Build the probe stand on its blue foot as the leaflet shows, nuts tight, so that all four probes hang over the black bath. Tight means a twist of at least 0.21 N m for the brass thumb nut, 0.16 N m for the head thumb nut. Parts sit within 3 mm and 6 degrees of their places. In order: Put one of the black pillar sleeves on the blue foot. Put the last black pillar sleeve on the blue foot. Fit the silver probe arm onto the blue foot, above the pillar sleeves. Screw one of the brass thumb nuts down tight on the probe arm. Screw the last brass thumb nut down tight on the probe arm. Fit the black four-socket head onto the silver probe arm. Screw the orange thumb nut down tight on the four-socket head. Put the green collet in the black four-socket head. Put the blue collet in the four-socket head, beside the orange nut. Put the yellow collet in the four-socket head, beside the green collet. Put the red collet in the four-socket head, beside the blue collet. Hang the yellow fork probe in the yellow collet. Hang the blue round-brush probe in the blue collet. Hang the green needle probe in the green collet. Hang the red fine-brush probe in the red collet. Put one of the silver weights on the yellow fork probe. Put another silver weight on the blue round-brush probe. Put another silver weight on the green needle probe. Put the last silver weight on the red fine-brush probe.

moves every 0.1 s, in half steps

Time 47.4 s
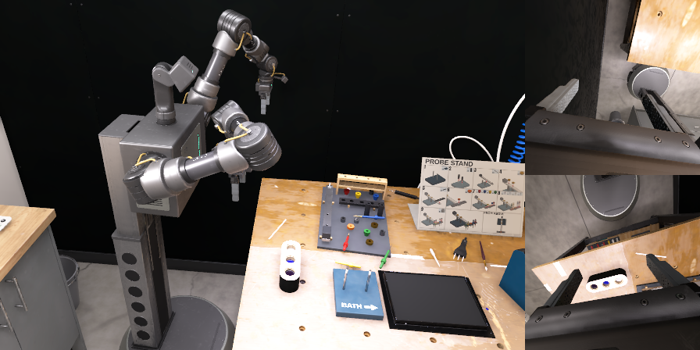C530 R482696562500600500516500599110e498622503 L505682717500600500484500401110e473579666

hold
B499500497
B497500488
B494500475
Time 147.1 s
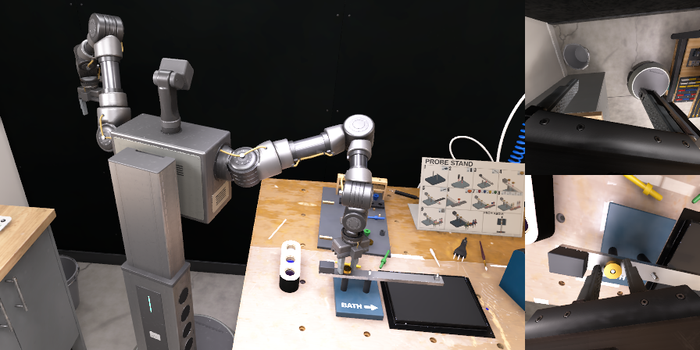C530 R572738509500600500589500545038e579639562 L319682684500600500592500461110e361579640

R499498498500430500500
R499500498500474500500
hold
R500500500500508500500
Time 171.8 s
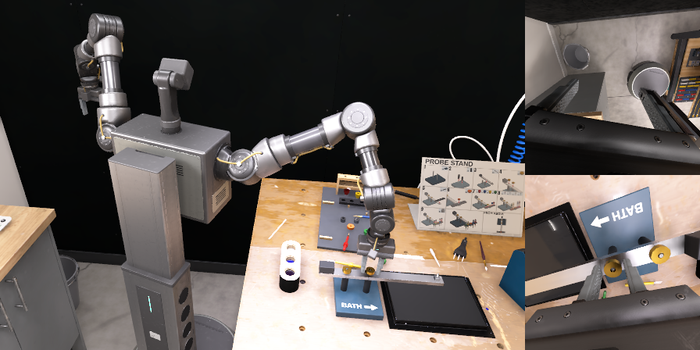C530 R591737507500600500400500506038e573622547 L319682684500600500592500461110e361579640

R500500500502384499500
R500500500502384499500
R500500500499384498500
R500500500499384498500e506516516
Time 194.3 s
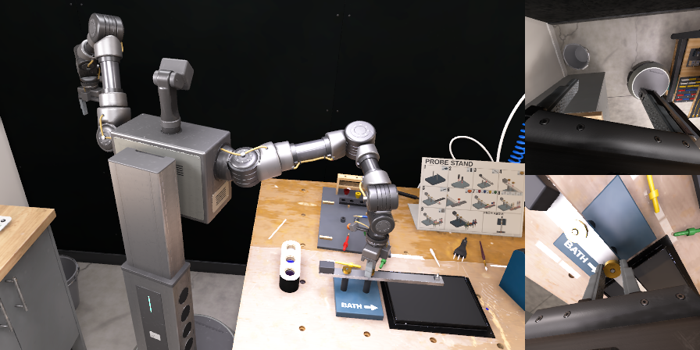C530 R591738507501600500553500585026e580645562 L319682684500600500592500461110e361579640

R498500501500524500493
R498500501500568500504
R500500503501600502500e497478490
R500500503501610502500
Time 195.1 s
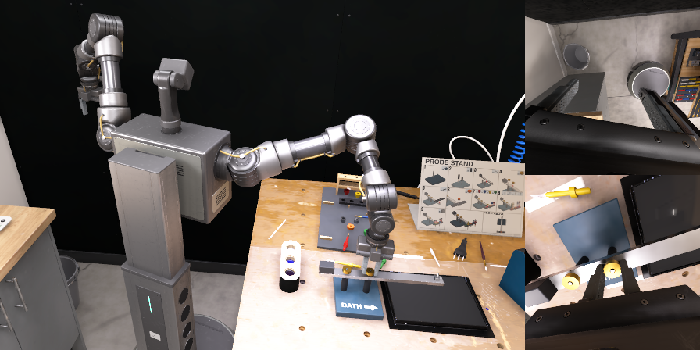C530 R591738507500600500595500470026e579638559 L319682683500600500592500461110e361579640

R501498502500612500500e494474484
R501498502500612500500
R501498502502612499500
R501498502502612499500
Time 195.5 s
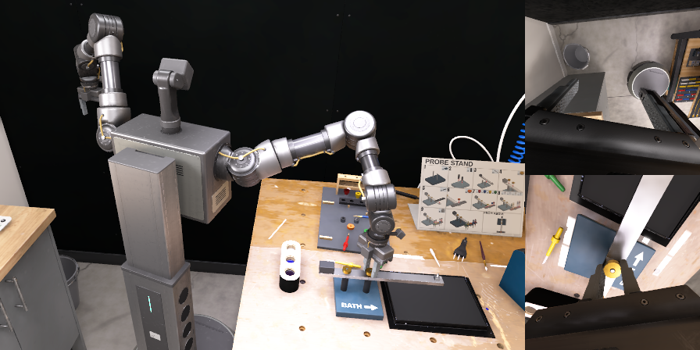C530 R591738507500600500544500410026e578633556 L319682683500600500592500461110e361579640

R501498502500610500500
R501498502500610500500
R501498502500612500500
R501498502500612500500
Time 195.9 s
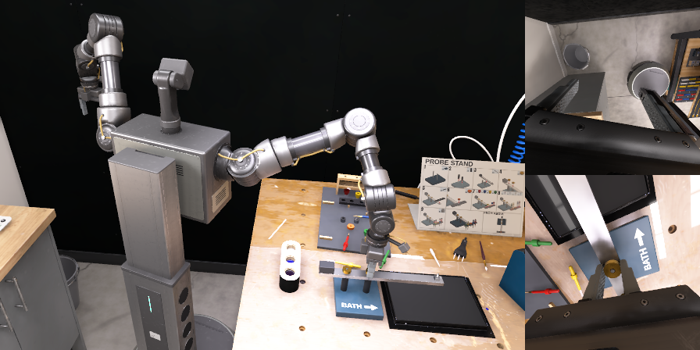C530 R591738507500600500466500406026e577630554 L319682683500600500592500461110e361579640

R500498500500612500500e492476478
R500498500502610499500
R500498500500610500500
R500498500500610500500
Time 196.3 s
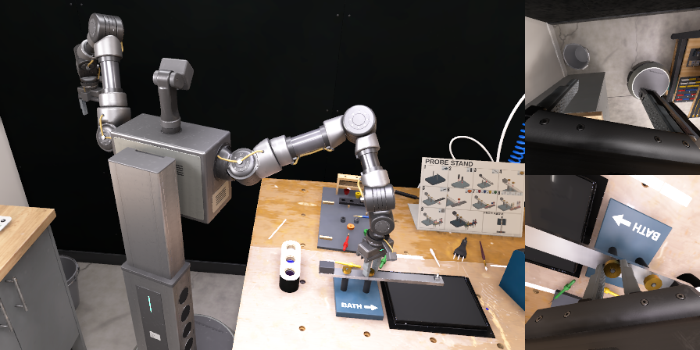C530 R591738507500600500409500460026e575625550 L319682683500600500592500461110e361579640

R500498500500608500500
R500498500500596500500
R500498500502592499500
R500498500500590500500
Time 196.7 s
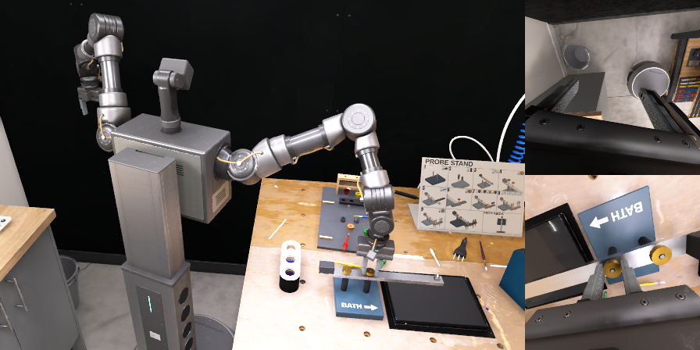C530 R591738507500600501404500527029e574622546 L319682684500600500592500461110e361579640

R500498500500590500490e490482479
R500498500500588500490
R500500500500588500490
R500500500500588500500
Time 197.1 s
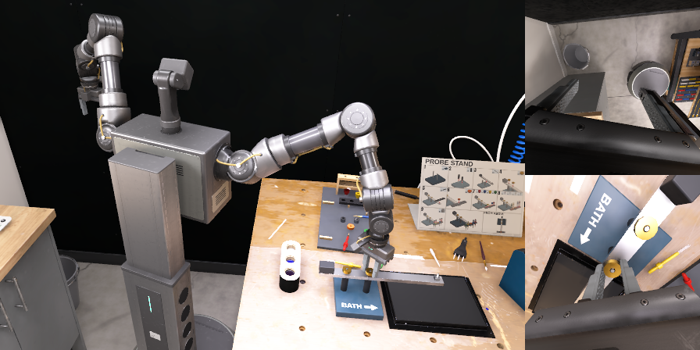C530 R591738507500600500438500578028e572619542 L319682684500600500592500461110e361579640

R500500500500570500500
R500500500500538500490
R500500500500512500490
R500500500500502500490
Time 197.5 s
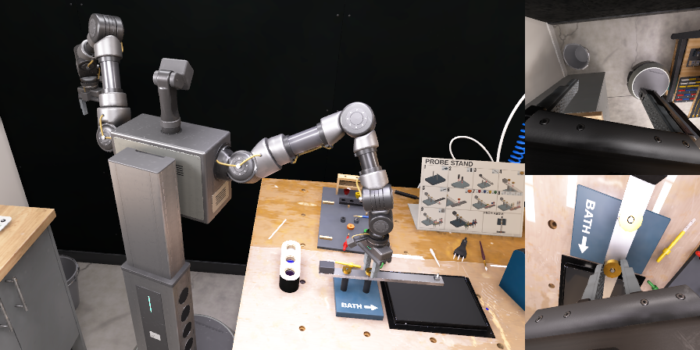C530 R591738507501600500458500591028e571618541 L319682684500600500592500461110e361579640

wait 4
R500500500500502500514
R500500500500500500511
hold
hold
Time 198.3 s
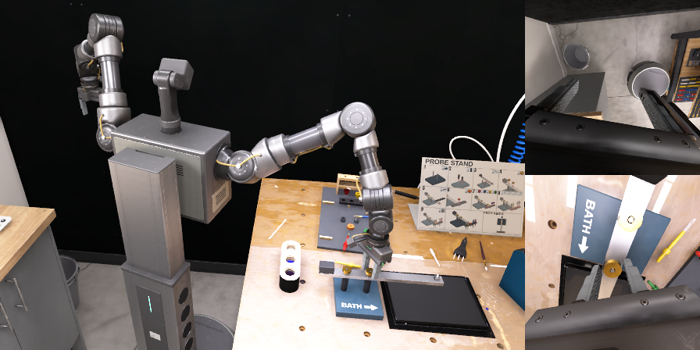C530 R591738507501600500458500591039e571618541 L319682684500600500592500461110e361579640

R498490501
R498472504
R503462521500490500500
R507464552500472500500
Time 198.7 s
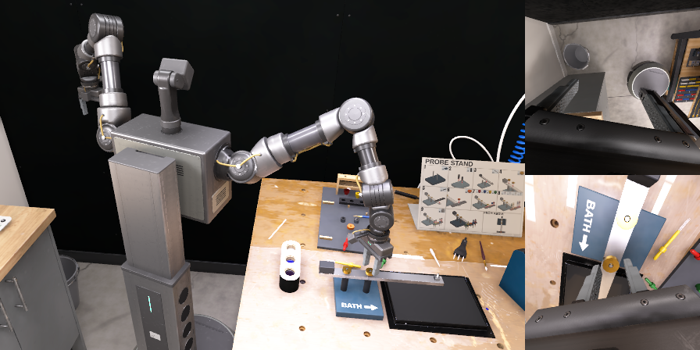C530 R591733508501600500455500590039e570615544 L319682683500600500592500461110e361579640

R514470580500456500513
R519476599500446500500
R519484608500440500500
R519492611500438500500
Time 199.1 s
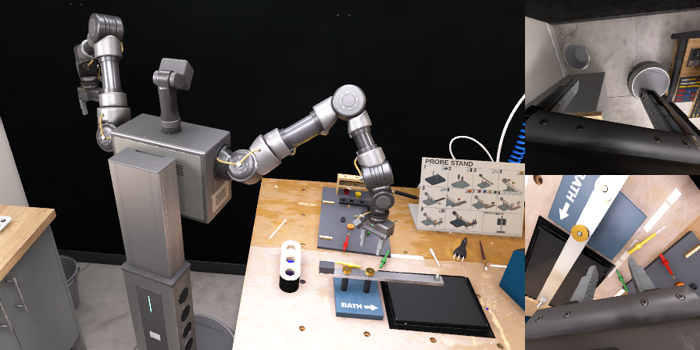C530 R595728528501600500426500567052e566611559 L319682684500600500592500461110e361579640

R519496611500436500500e483498572
R520498612500436500500
R520498612500436500500
R519500611500438500500
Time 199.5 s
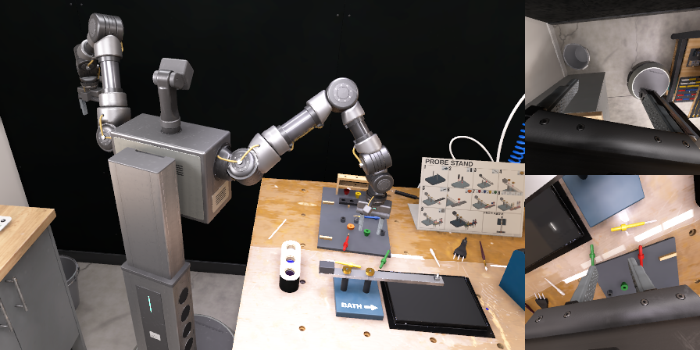C530 R599728551500600500404500526052e562611575 L319682683500600500592500461110e361579640

R520500612500438500500
R521500614500438500500
R520500612500438500500
R520498612503436500500
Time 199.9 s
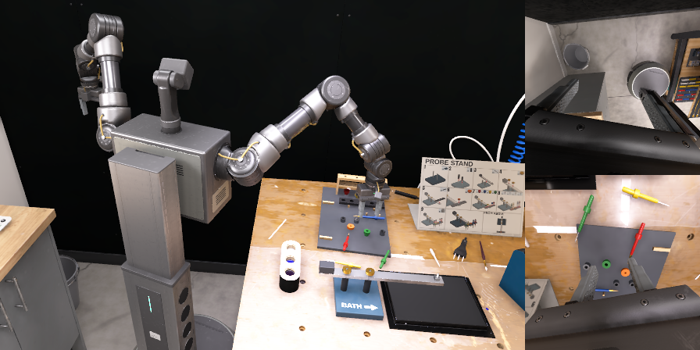C530 R603728575500600500402500481052e557615590 L319682684500600500592500461110e361579640

R520498612503436500500
R519500611500438500500
R520500612500438500500
R520500612502438499500
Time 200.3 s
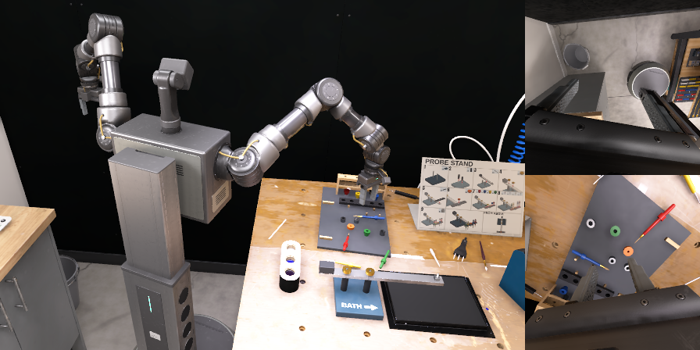C530 R607728599500600500421500439052e554621600 L319682684500600500592500461110e361579640

R520506609502438499500
R520518606502438499500
R519536599502444499500e509580535
R517558591502450499500e515600532
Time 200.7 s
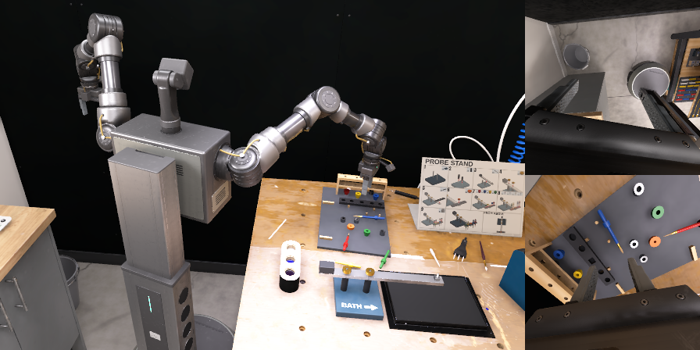C530 R612731621500600500455500411052e554633607 L319682684500600500592500461110e361579640

R514574580500458500500e520608520
R512576566500464500500e524608506
R509566545503474500500e523590496
R505552522e518566493
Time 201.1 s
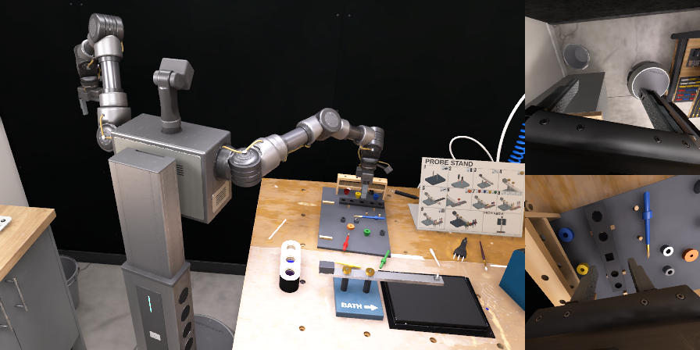C530 R614746636500600499481499402052e559654610 L319682684500600500592500461110e361579640

R502534506503498500500e512540495
hold
R502502499
hold
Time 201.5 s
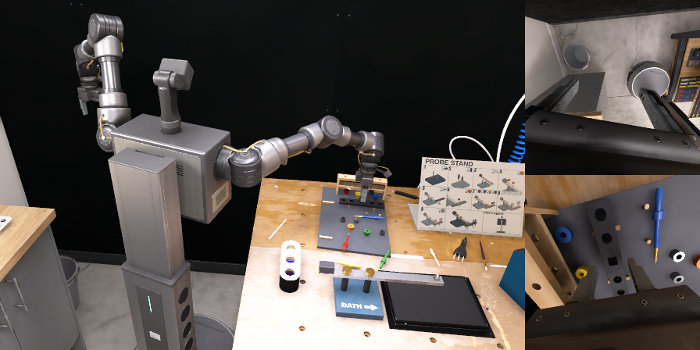C530 R614751636500600500482500402052e560660609 L319682684500600500592500461110e361579640

hold
R500518500499500498500
R499534498
R497542500e503540497
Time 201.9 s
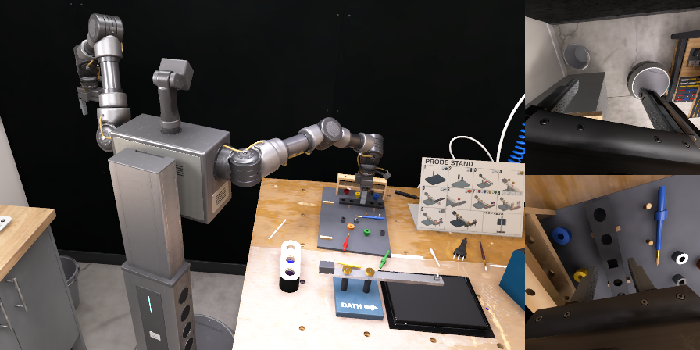C530 R614754636500600500482500402052e560662609 L319682684500600500592500461110e361579640

R500534500e503536492
R500522500e503522495
Re502506499
hold
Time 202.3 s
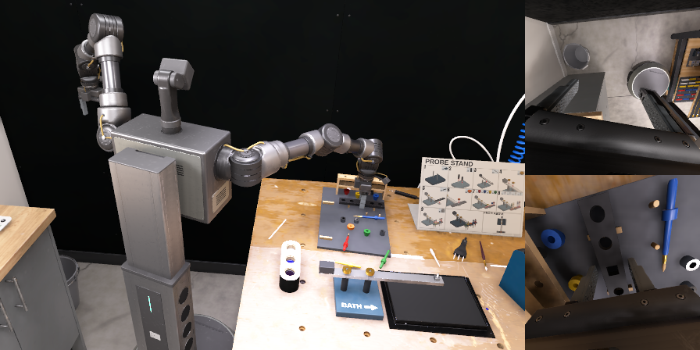C530 R614759636500600500482500402052e561667608 L319682684500600500592500461110e361579640

R499498498500500500479
hold
hold
hold
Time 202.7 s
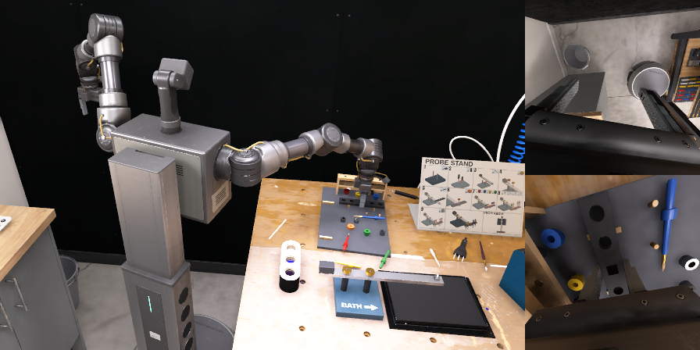C530 R614759636500600500482500402036e561667608 L319682684500600500592500461110e361579640

R500498500
R500484500
R500470500500500500494
R500462500
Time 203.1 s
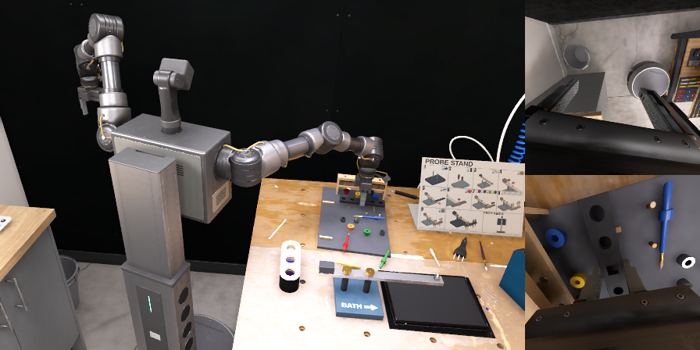C530 R614756636500600500482500402035e560664608 L319682684500600500592500461110e361579640

R500466500
R500478500
hold
hold
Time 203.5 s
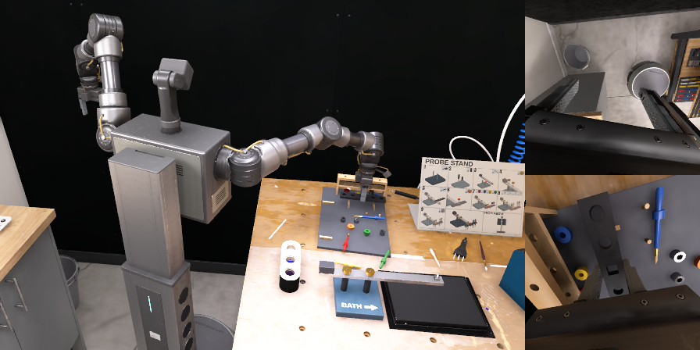C530 R614751636500600500482500402035e560661609 L319682684500600500592500461110e361579640

hold
R504490483500504500500
R508480467500510500500
R516466444500516500500
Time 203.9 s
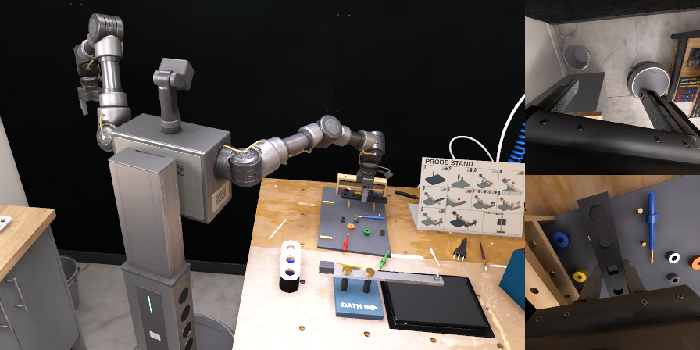C530 R615750634500600500480500402035e560659609 L319682684500600500592500461110e361579640

R521456426500522500500
R525448413500528500500
R529444404500530500500
R529442401500530500500
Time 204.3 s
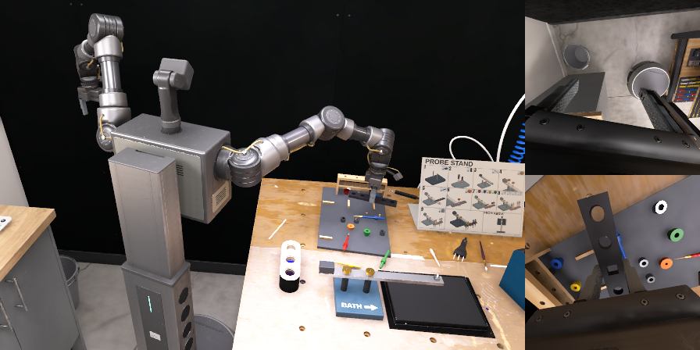C530 R620739616501600500461501408035e561648605 L319682684500600500592500461110e361579640

R527444403500530500500
R527452400498532501500
R529462399498532501500
R532474393500534500500
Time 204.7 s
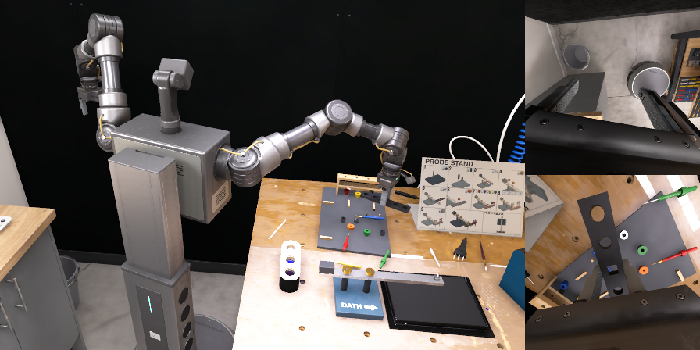C530 R625730598500600500443500417035e566639596 L319682684500600500592500461110e361579640

R534486392500534500500
R534496389500534500500
R534498389500534500500
R532500390500534500500
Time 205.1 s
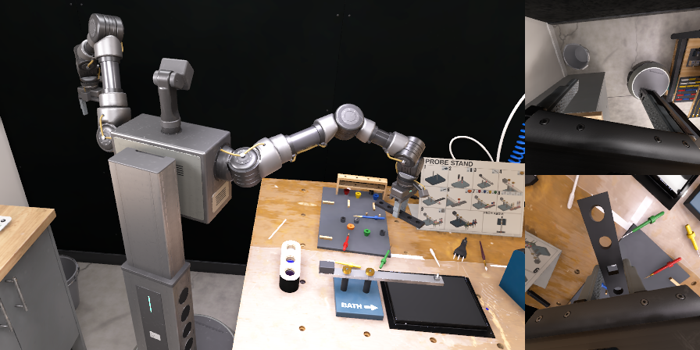C530 R633728572500600501423500436035e573638580 L319682684500600500592500461110e361579640

R532500390499534498500
R531500389499534498500
R532498390500536500500
R532498390500536500500
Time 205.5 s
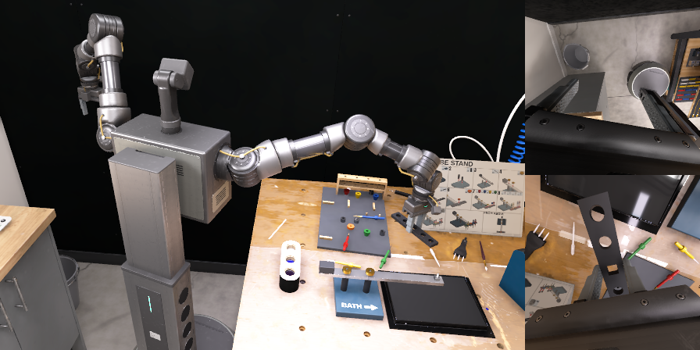C530 R640728549500600500409500458035e579639561 L319682684500600500592500461110e361579640

R532496390500534500500
R532496390500534500500
R532494393499534498500
R534494389499534498500
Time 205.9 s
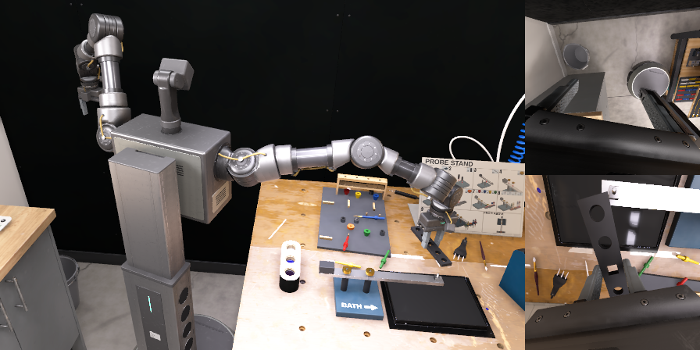C530 R647727526500600500402500482035e581645537 L319682683500600500592500461110e361579640

R534494392499532498500
R528496407499528498500
R526496423499524498500
R520502443499518498500
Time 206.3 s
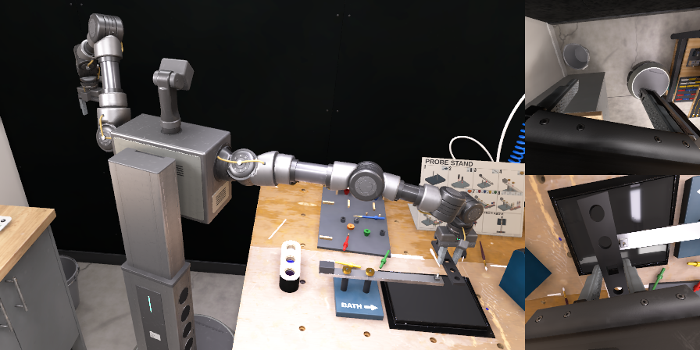C530 R652726508500600501400500501035e579659520 L319681683500600500592500461110e361579640

R511512464499512498500
R507516484497506500500e506514516
R503510495
hold
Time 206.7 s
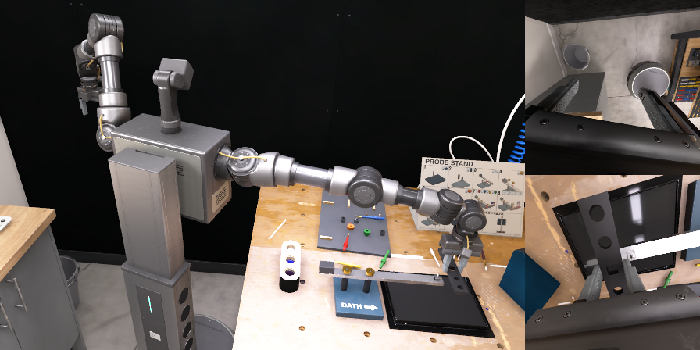C530 R654728501500600501400500510035e579664521 L319682684500600500592500461110e361579640

hold
hold
hold
R495502510e500472503 Le500500500
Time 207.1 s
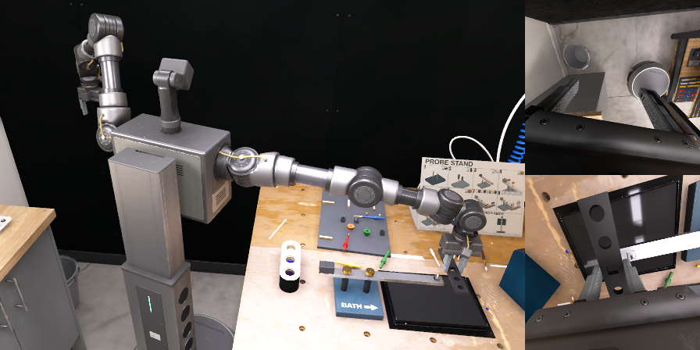C530 R654729501500600500400500510035e579664521 L319682684500600500592500461110e361579640

R488502508
R483498502
R479498497
R476500500
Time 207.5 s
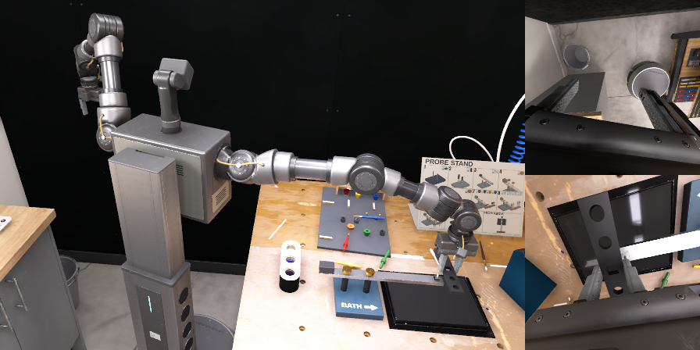C530 R651729502500600500400500509035e579653521 L319682684500600500592500461110e361579640

R469502503500500500500
R464508504
R476518502
R490526501
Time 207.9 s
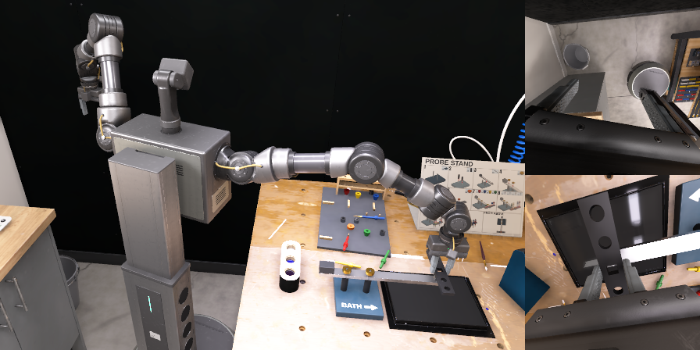C530 R645732502500600500400500509035e577643522 L319682684500600500592500461110e361579640

R500528500
R502528499
R500526500
R498520501
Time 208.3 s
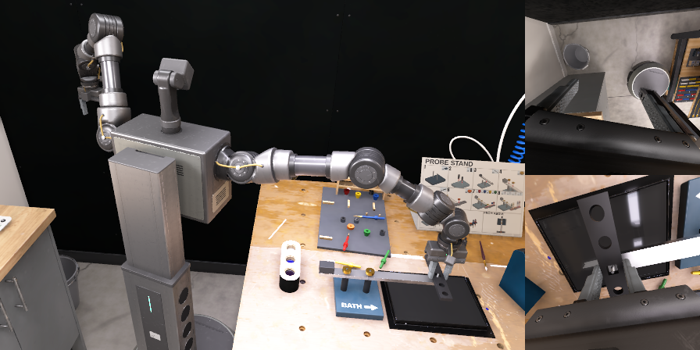C530 R645737502500600500400500509035e578647521 L319682684500600500592500461110e361579640

R500512500502500499500
R502502499
hold
hold
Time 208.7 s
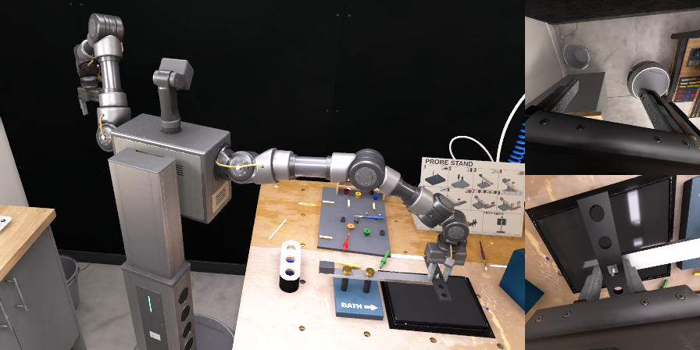C530 R645739502500600501400500510035e578648521 L319682684500600500592500461110e361579640

R500500500499500498514
R501500502500500500512
hold
hold
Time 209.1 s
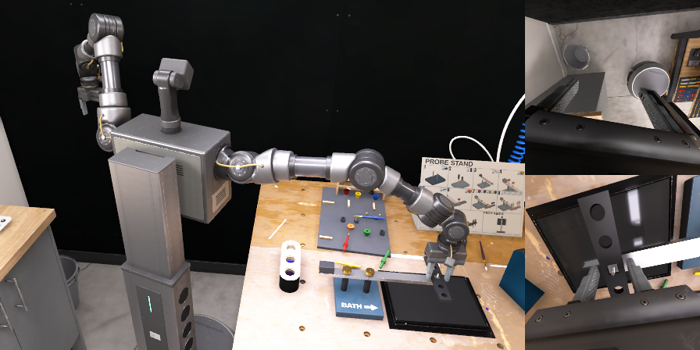C530 R645739502500600501400500510047e578649521 L319682684500600500592500461110e361579640

R499494498
R499478498
R497464505499498498500
R488462523499486498500
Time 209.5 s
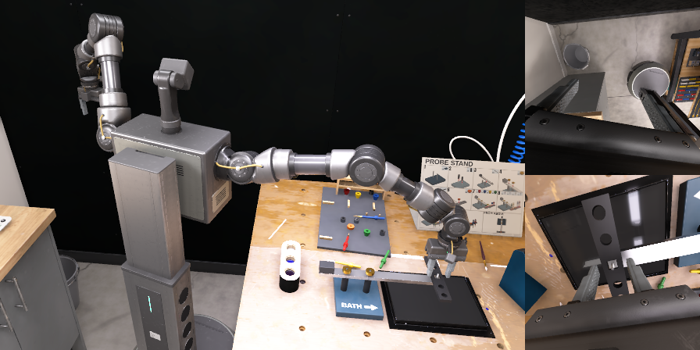C530 R645734503501600500400501508047e578645521 L319682683500600500592500461110e361579640

R475470545500472500500
R461486571500458500500
R451500590500446500500
R447506598500440500500
